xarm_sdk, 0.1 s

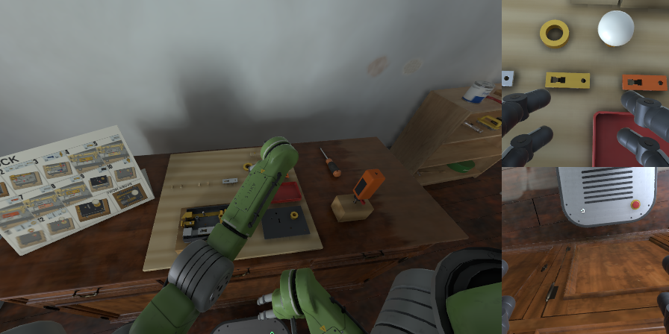R 181 -122 885, 0 0 -100, 9 100 0, 126, tips 18 -74 147, 18 74 147, -18 74 147, -18 -74 147. L 572 -121 1050, 49 1 -87, 1 -100 -1, 59, tips 18 37 147, 18 -37 146, -18 -37 147, -18 37 147. Base. Camera 111 -11 1600, 68 -8 -73, -12 -99 0
right.set_servo_cartesian([181.0, -121.5, 885.2, 179.9, -0.1, 175.1])
right.set_gripper_position(850)
right.move_thumb(18.4, -73.9, 146.7)
right.move_index(18.4, 73.7, 146.7)
right.move_middle(-18.4, 73.7, 146.7)
right.move_ring(-18.4, -73.7, 146.7)
left.set_servo_cartesian([571.9, -120.6, 1049.6, -179.5, -29.4, 0.2])
left.set_gripper_position(397)
left.move_thumb(18.4, 37.4, 146.6)
left.move_index(18.4, -37.5, 146.4)
left.move_middle(-18.4, -37.0, 146.6)
left.move_ring(-18.4, 37.5, 146.5)
base.move(0.0, 0.0, 0.0)

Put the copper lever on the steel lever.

right.set_servo_cartesian([181.1, -121.6, 885.1, 179.8, -0.1, 175.1])
left.set_servo_cartesian([604.4, -164.0, 1036.6, -180.3, -30.0, 0.2])
left.set_gripper_position(395)
left.move_thumb(18.4, 37.2, 146.6)
left.move_index(18.4, -37.7, 146.4)
left.move_middle(-18.4, -37.9, 147.2)
left.move_ring(-18.4, 38.1, 147.1)
